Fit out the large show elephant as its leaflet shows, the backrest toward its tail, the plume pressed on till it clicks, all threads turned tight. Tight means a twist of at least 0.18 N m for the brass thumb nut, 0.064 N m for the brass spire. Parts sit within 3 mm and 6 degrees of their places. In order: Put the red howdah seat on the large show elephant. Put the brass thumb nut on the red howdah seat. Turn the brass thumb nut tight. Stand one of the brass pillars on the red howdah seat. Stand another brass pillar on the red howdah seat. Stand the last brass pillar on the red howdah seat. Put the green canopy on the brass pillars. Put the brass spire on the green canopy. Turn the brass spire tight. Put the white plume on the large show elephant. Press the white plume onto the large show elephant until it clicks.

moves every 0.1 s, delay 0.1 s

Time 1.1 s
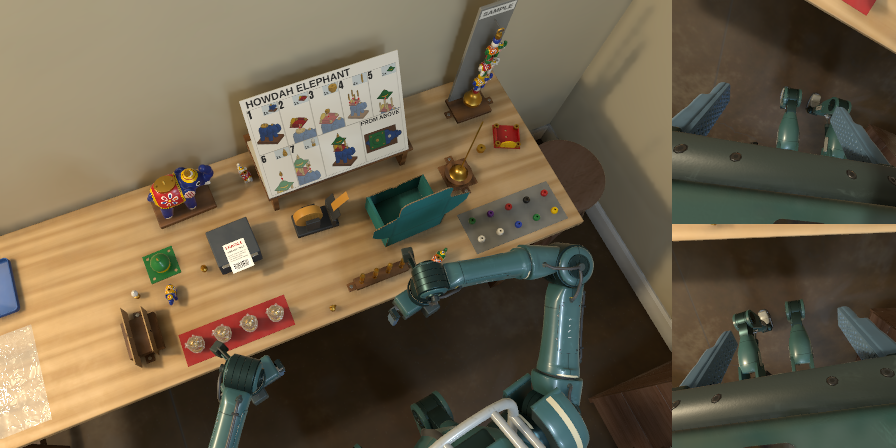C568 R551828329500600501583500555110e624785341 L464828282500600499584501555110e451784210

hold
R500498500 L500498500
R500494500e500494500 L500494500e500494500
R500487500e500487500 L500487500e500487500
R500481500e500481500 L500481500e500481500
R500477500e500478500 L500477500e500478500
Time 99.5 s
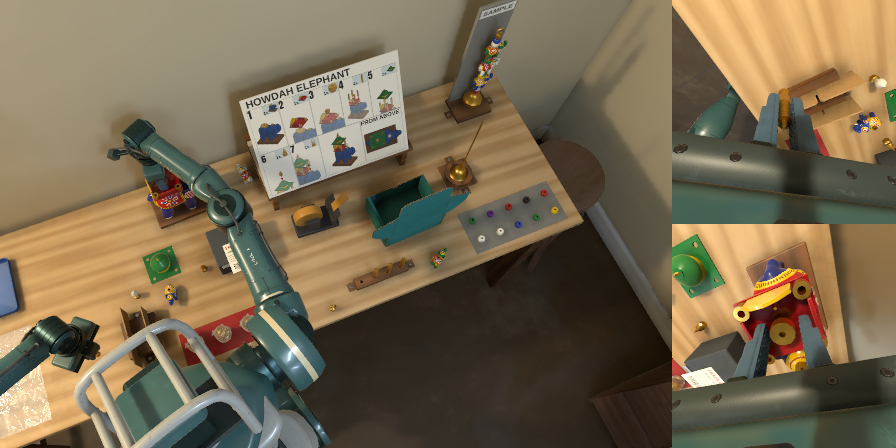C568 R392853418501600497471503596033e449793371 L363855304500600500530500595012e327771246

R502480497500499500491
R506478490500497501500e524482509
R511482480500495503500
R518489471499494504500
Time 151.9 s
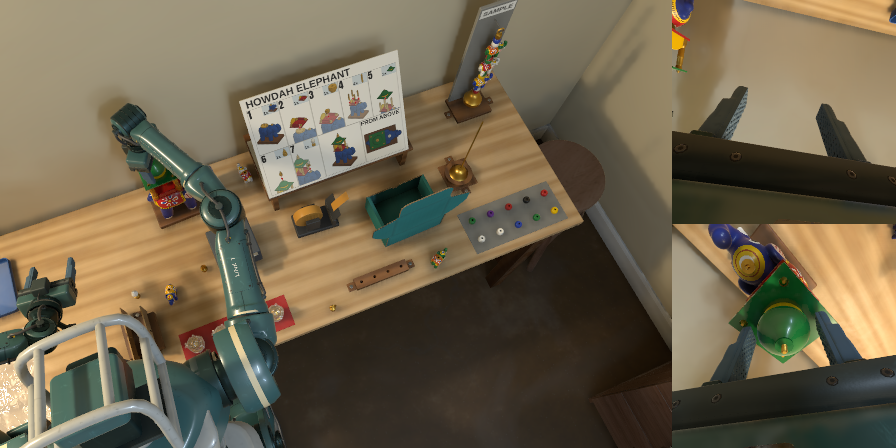C568 R392832418500600500491500400066e447784367 L341831351476547585404501472075e297770271

R505459491500496500500
R509463483500493500500
R513476475500490500500e534485503
R518494468500487500500e544493505
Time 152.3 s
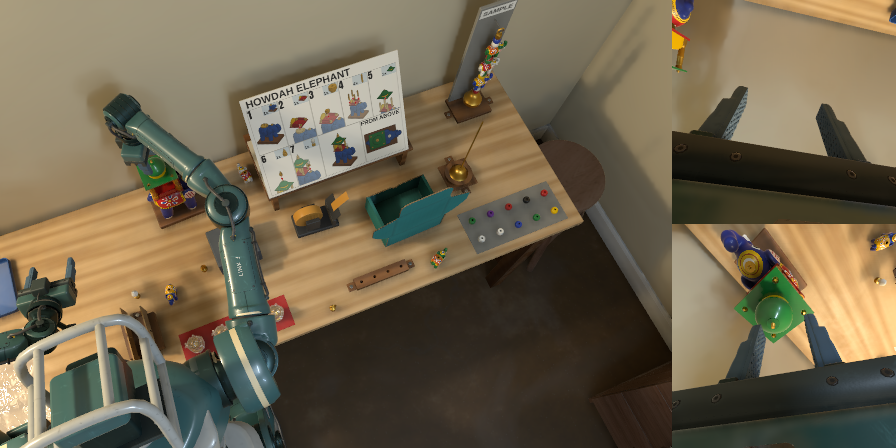C568 R394817413500600500498500400039e450777367 L341831351476547585404501472075e297770271

R521510460500484500500
R522523457499483500500
R522533458499483500500
R520539461499484500500
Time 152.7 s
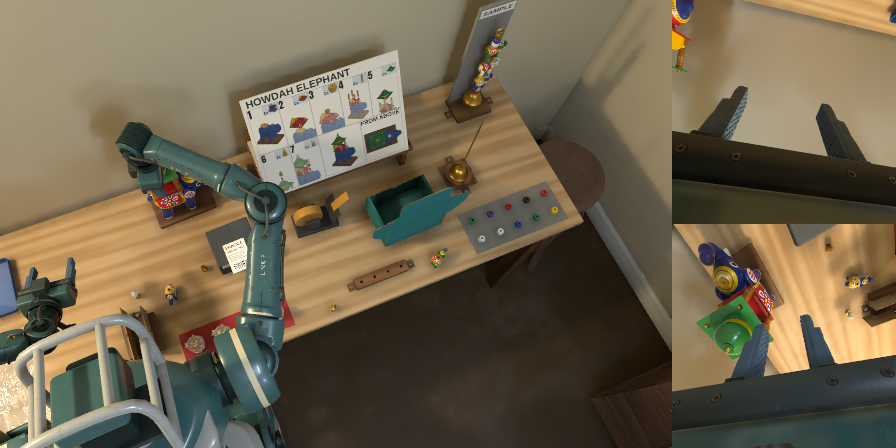C568 R402822397499600501520501402036e470777368 L341831351476547585404501472075e297770271

R519543464499485499500
R517546467499487499500
R515548470500488500500
R514550472500489500500
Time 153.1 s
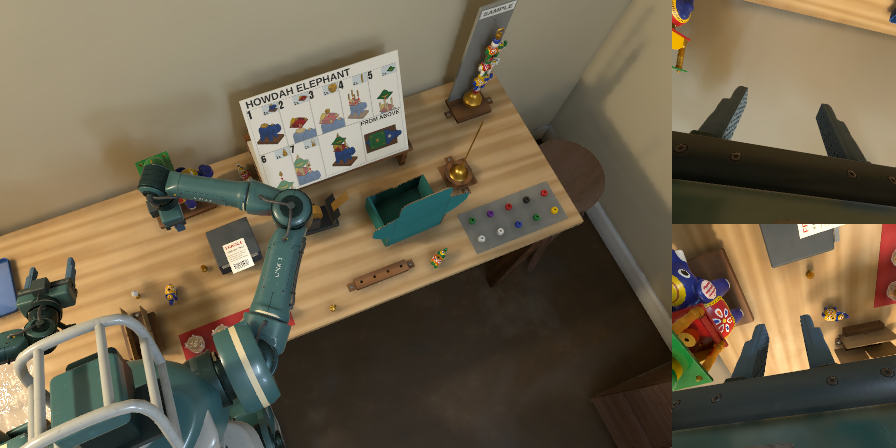C568 R410840382500600500540500408036e483784368 L341831351476547585404501472075e297770271

R513551475499490500500e514517497
R510553480499492500500
R508555484500494500500
R506550488500496500500
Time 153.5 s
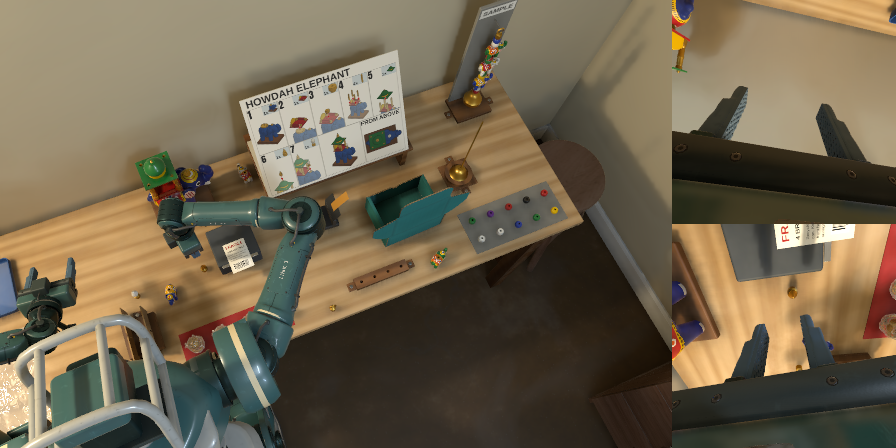C568 R415862373500600500552500415036e489792367 L341831351476547585404501472075e297770271

R503540494500498500500
R501524498
R500511499500499500500
hold
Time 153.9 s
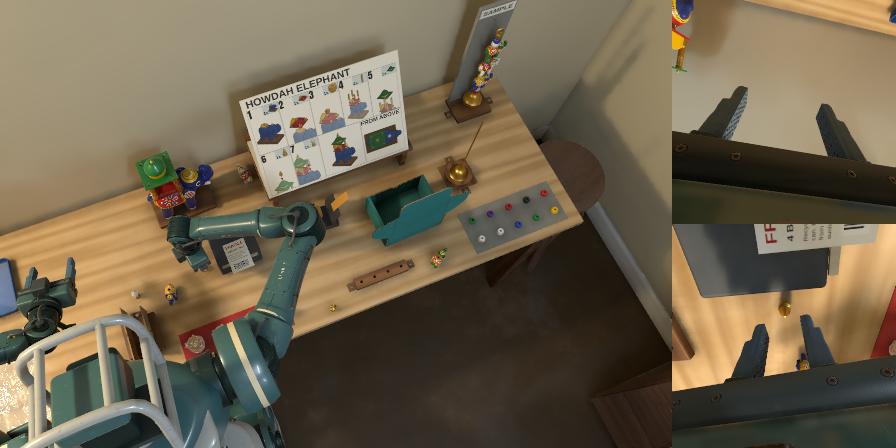C568 R416876370500600500555500416036e488800367 L341831351476547585404501472075e297770271

hold
hold
R500510500
R500520500
R500527499
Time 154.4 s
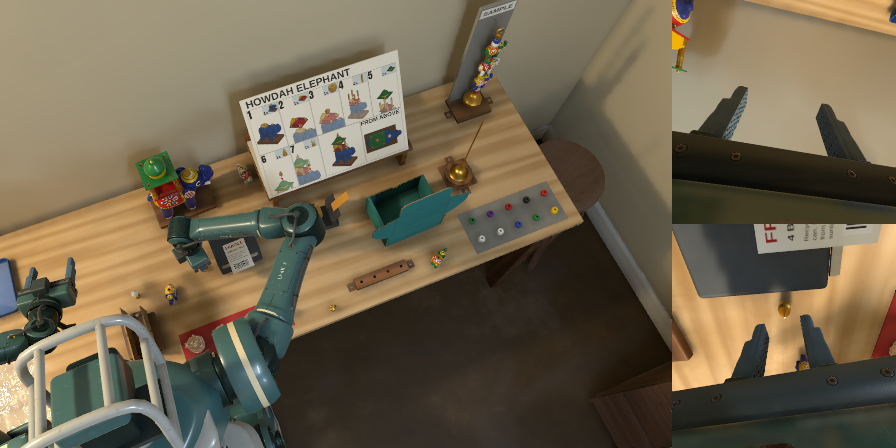C568 R416878370500600500555500417036e488801367 L341831351476547585404501472075e297770271

R500526500
R500524500
R500519500501501501473
R499511500
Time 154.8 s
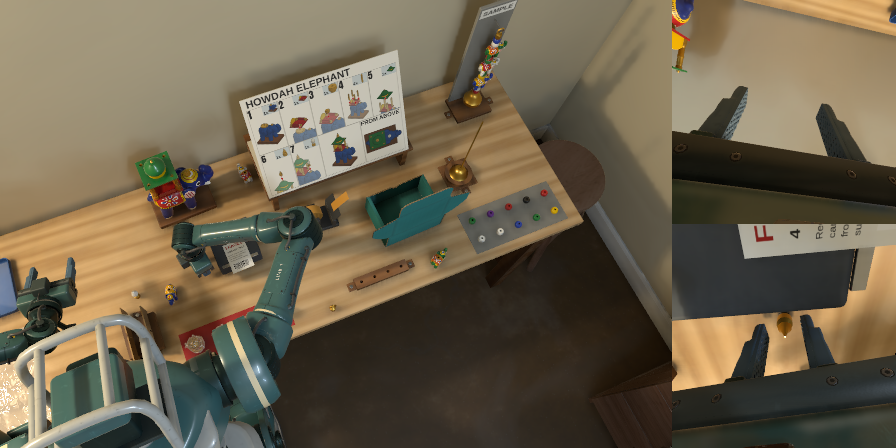C568 R416889370500600499556499417036e486806366 L341831351476547585404501472075e297770271

R500504500500500500500
hold
hold
hold
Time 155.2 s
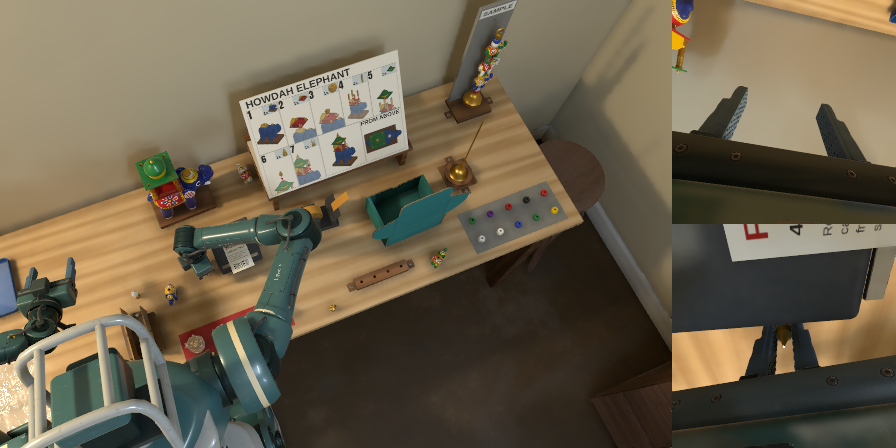C568 R416892370500600500555500417017e486807366 L341831351476547585404501472075e297770271

hold
R497489502500498500500
R493476503500495500500
R485465507500490500500e491481505
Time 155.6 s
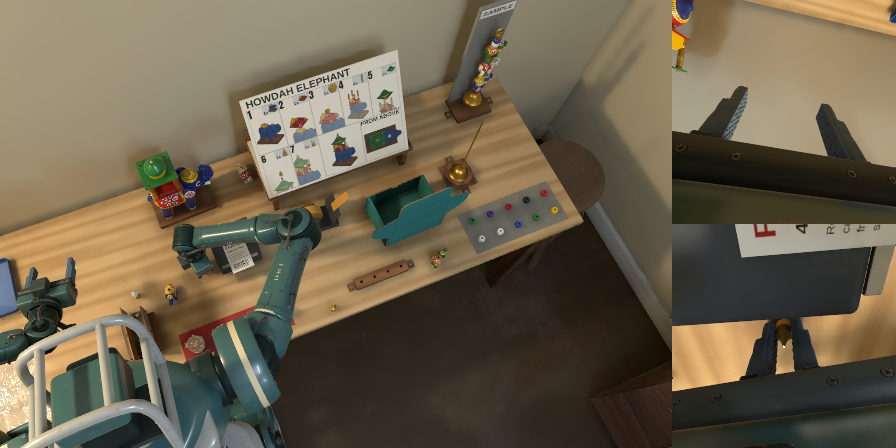C568 R415889370500600500557500418016e486807366 L341831351476547585404501472075e297770271

R479460511500485500500
R476457514500483500500
R477457515499482500500
R478456516499482500500
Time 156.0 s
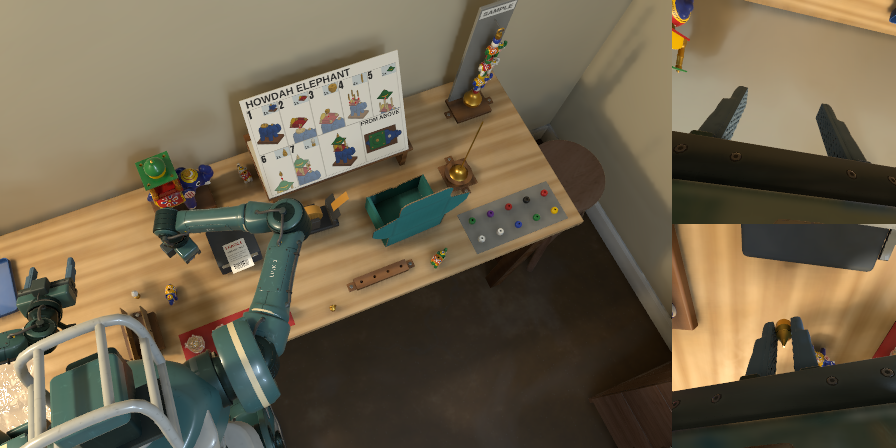C568 R407872375500600500573500431016e481799368 L341831351476547585404501472075e297770271

R480456517500482500500
R481457517500482501500
R483459518500482501500 L502500502
R485459519500481500500 L509499510501502501500
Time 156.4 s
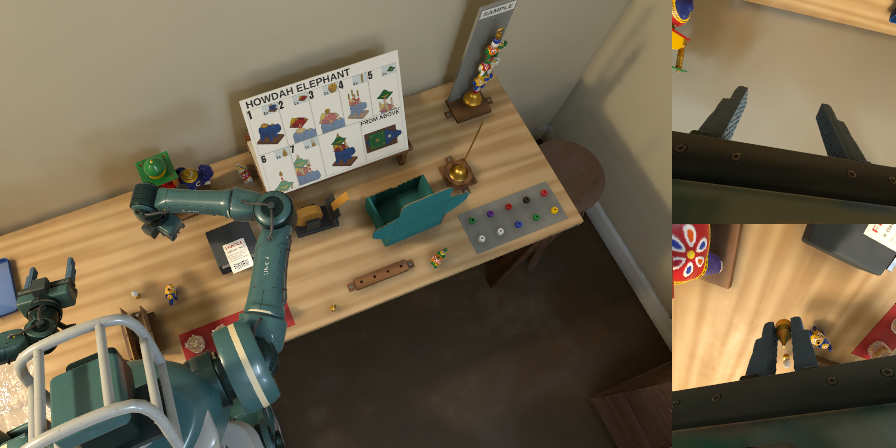C568 R398854382499600499588500452016e473792370 L341831351476547585404501472075e297770271

R487460520500481500500 L518499520502505501500
R489463521500482500500 L529499530504507501500e516500530
R490463522500482501500 L536498537505509501500e522503536
R492465523500482501500 L540498541505510501500e522505535
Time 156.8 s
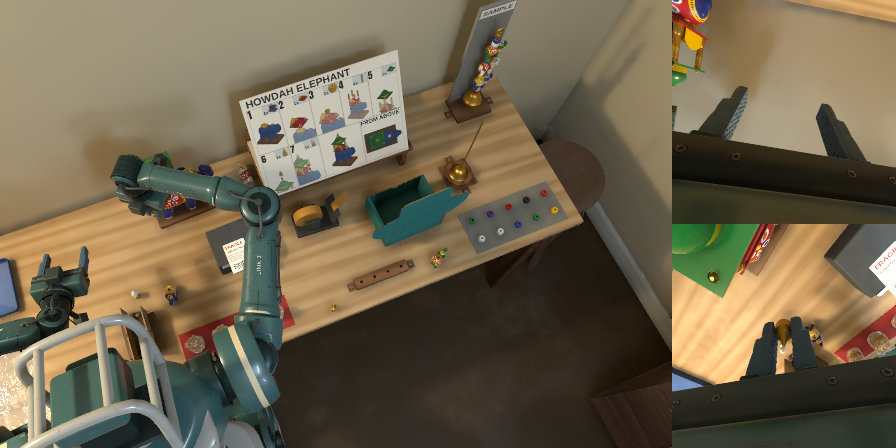C568 R393838391500600499597500477016e466785370 L350830361481543588402500479075e301770279

R493467523500482501500 L539497541506510501500e523507532
R494470524501482500500 L539498540506510501500e525509531
R496472525501482500500 L539498540506510500500e524511528
R498476526500481500500 L539497540506510500500e525511526
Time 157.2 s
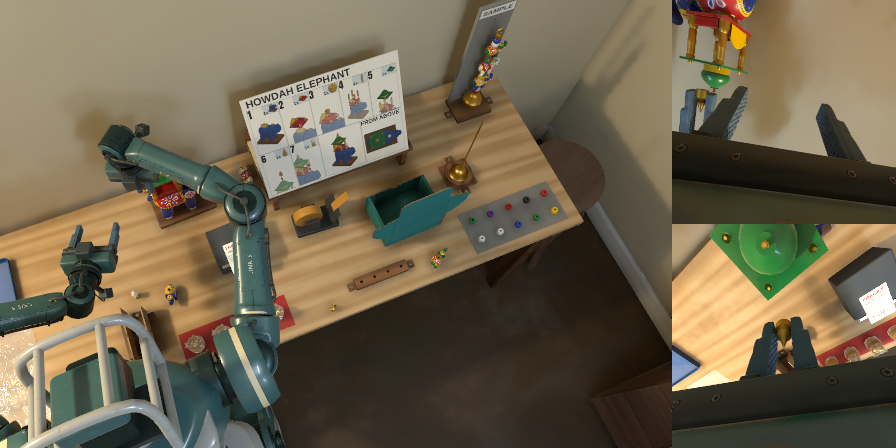C568 R390824401500600499600500503016e459780368 L366830378493536593400500493075e311773293

R500481526500481501500 L539497540506510500500
R501488528500482501500 L539497540506510500500
R503495528501483500500 L537498538505509500500
R503504524501485500500 L530498531504507499500
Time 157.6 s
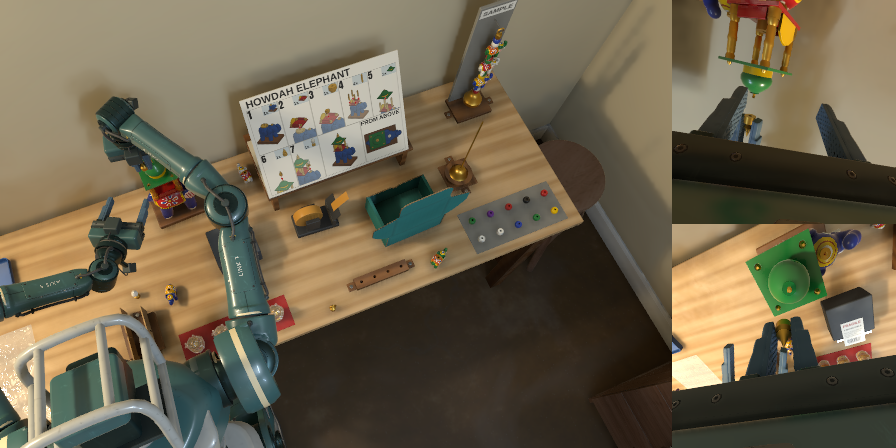C568 R391817412500600499596501529016e450776366 L382829395506528596400500507075e322778304

R503508518501488500500 L522498522504506499500
R502507511500493500500 L511499512
hold
L500499500
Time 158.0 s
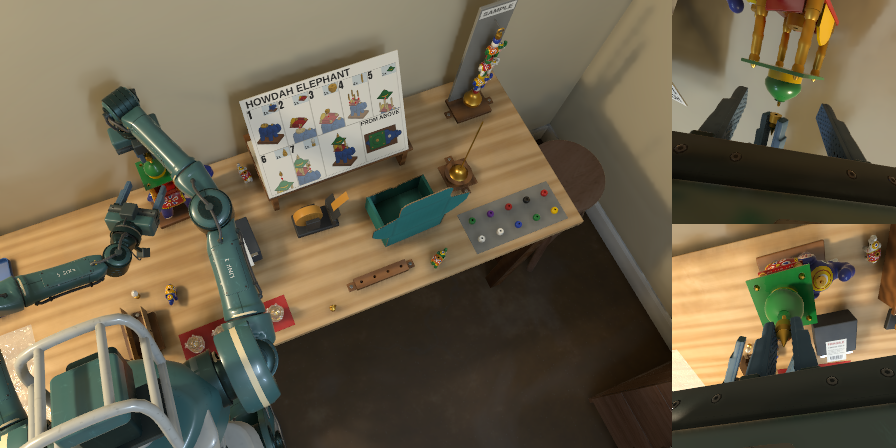C568 R392819419500600499591500542016e442777364 L390828403513524596401500513075e329783309

hold
hold
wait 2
L500499501
hold
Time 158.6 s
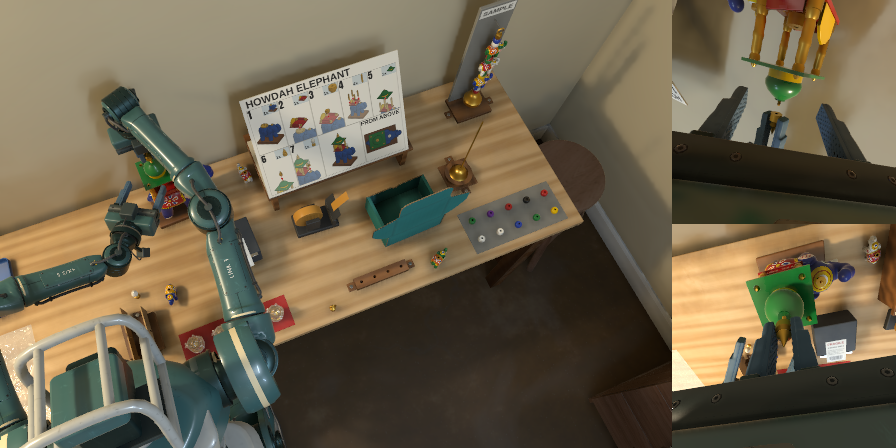C568 R392819418500600499591500542016e442777364 L390828403513524596401500513075e329783309

hold
hold
R500506500 L502503509
R500511500 L503505519
R500510501 L504507525
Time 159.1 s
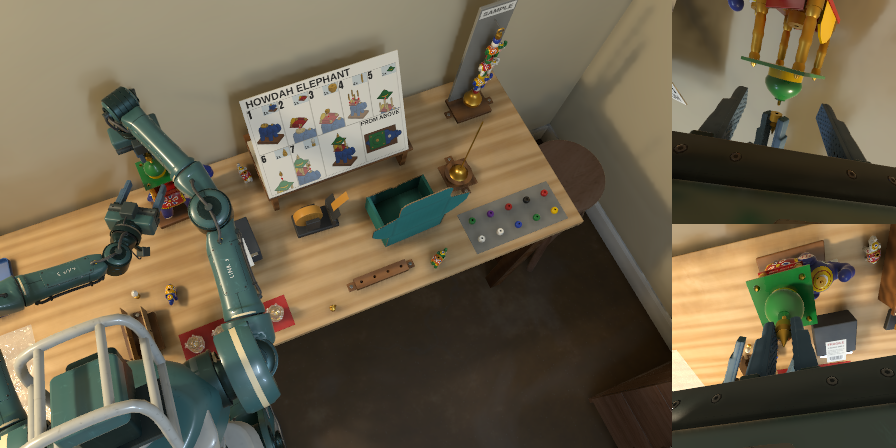C568 R392820418500600499591500542016e442778365 L390828404513524596401500513075e330783309

R500504501 L503507525
R499501499 L503506522
R499501498 L503505520
R501501499 L503505518
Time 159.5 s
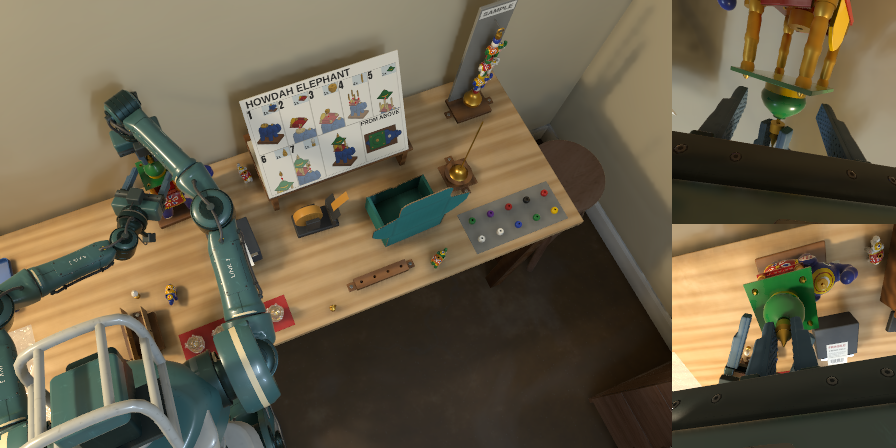C568 R392822419500600499591500542016e443779365 L391831414513524596401500513075e336787313

R502502501 L502504515500500500466
R501504501 L501502509
R499505500 L500501504
R499504500 L500501501
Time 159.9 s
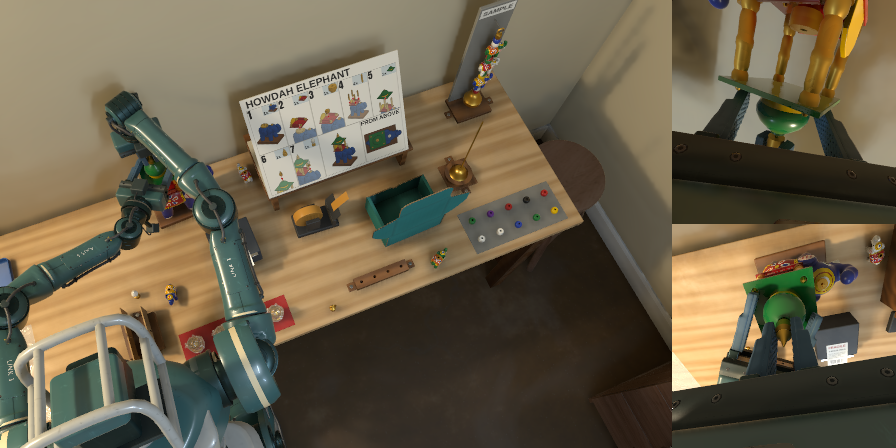C568 R392823419500600499591500542016e444780365 L392832421513524596401500513066e341790315

hold
hold
hold
hold
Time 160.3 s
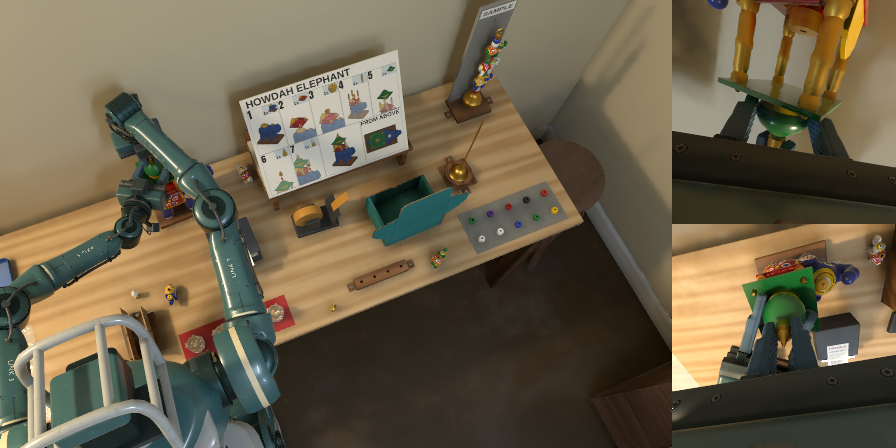C568 R392824418500600499591500542016e444780365 L392833421513524596401500513051e341791315

R500502500500522500500
R500502500500545499500
R500502500500556499500
R500502500500556498500
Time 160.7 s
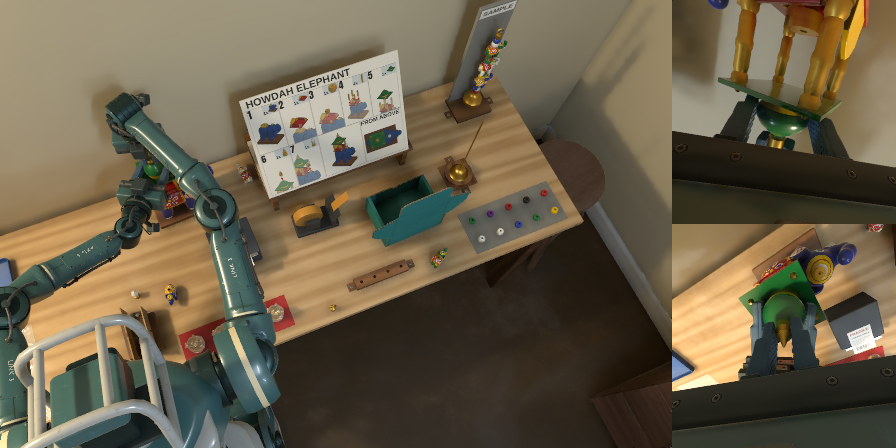C568 R392824418500600500600500504016e444780366 L392833421513524596401500513051e341791315

R500502500499556498500
R500502500499556498500
R500502500499557498500
R500502500500557498500
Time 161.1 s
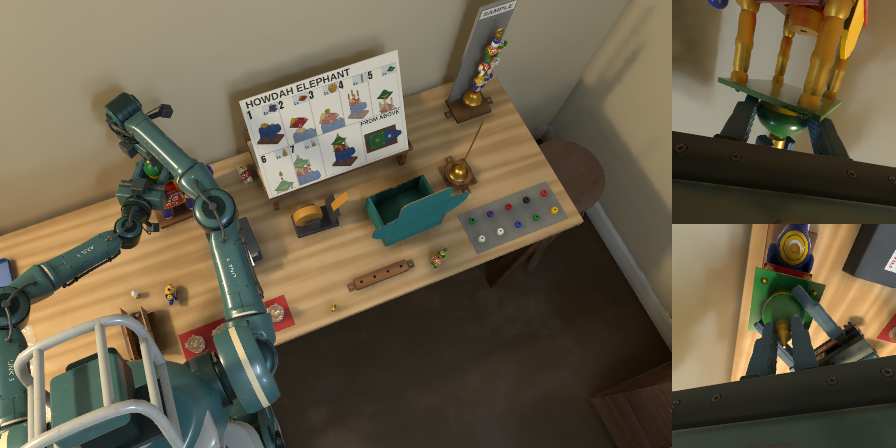C568 R392824418500600499573499431016e444780365 L392833421513525596401500513051e341790315

R500502500500557498500
R500502500499557498500
R500502500499556498500
R500502500499556498500
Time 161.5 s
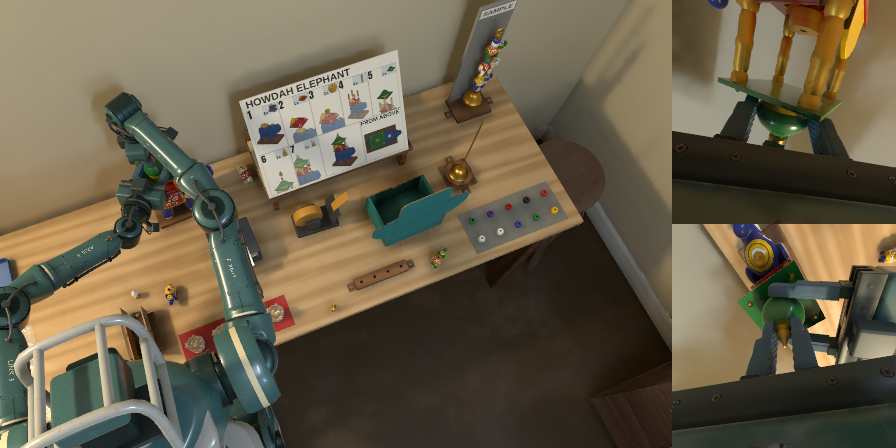C568 R392824419500600499500499400016e443780365 L392833421513525596401500513051e341790315

R500502500500556498500
R500502500500556498500
R500502500500556498500
R500502500499557499500
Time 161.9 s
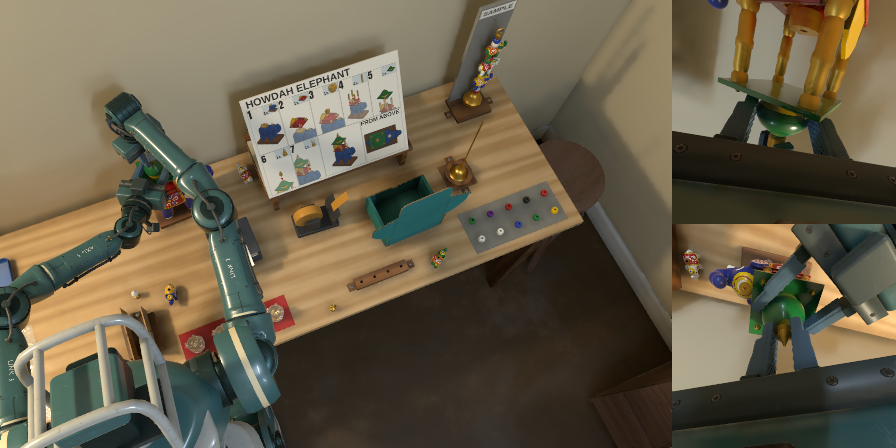C568 R392824418501600499428500430016e443779365 L392833421513524596401500513051e341791315

R500502500499557499500
R500502500499557498500
R500502500499556498500
R500502500500556498500
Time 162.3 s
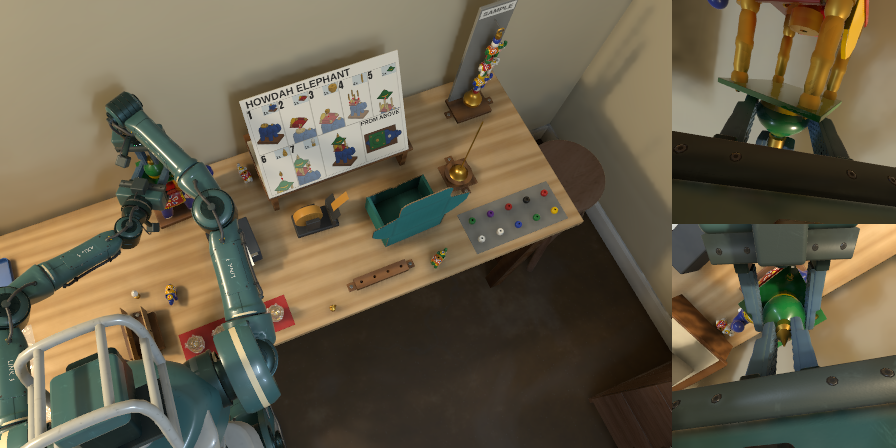C568 R392824418500600498400500504016e443779365 L392833421513524596401500513051e341791315

R500502500500556498500
R500501500499556498500e499496499
R500501500499556498500
R500501500499556498500
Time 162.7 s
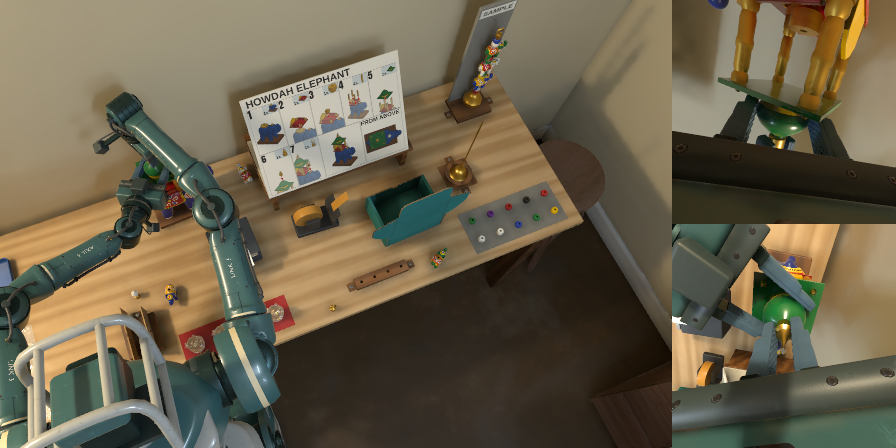C568 R392824419499600499433500574016e444779365 L392833421513525596401500513051e341791315

R500501500499556498500
R500501500499556498500
R500501500499556498500
R500502500499552498510
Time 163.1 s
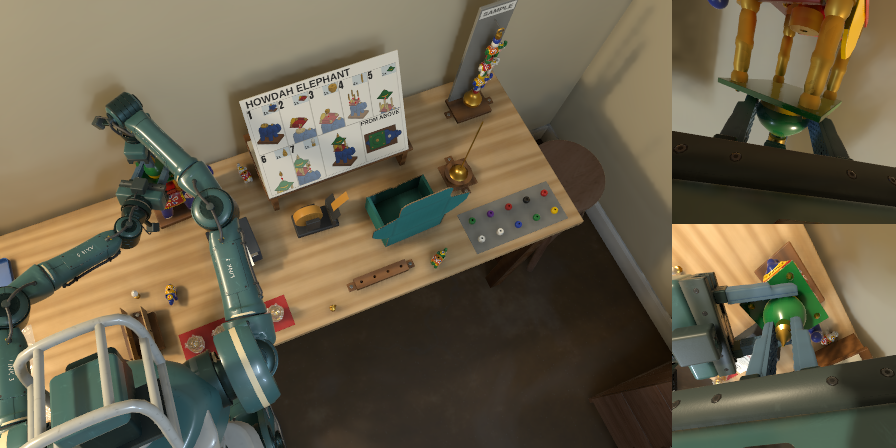C568 R392824419500600499507501600016e444778365 L392833421513525596401500513051e341790315

R500502500500534499500
R500501499500514500500
hold
R500499500500496500500
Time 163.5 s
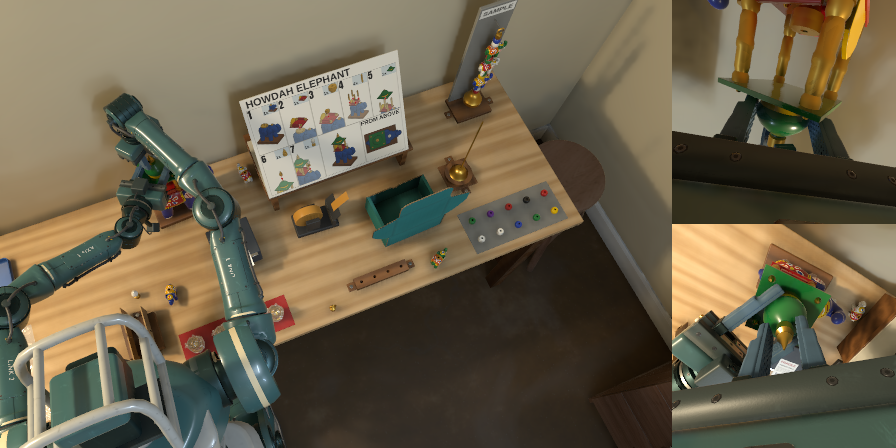C568 R392825418500600500546501589026e445778365 L392833421513524596401500514051e341790315

R500500500500478500500
R500500500500458501500
R500500500500447502500
R500500500500446502500
